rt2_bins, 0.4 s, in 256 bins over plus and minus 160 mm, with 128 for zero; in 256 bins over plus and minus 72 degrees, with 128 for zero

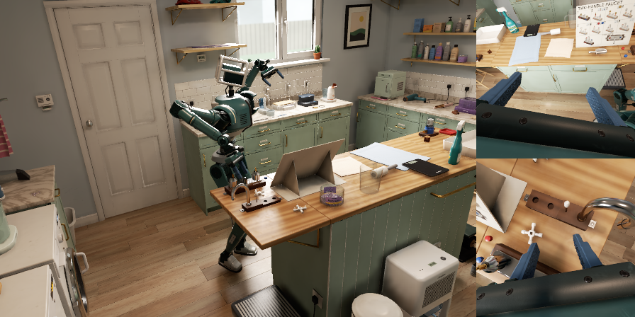R 283 -486 1040, 48 -4 -88, -9 -100 -1, 58. L 205 432 1379, 73 -37 -57, -63 -69 -36, 110. Base. Camera 938 -2005 1811, -38 85 -38, 92 38 -6

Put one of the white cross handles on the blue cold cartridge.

0 128 128 128 128 128 128 121 128 128 128 128 128 128 0 137 133 142
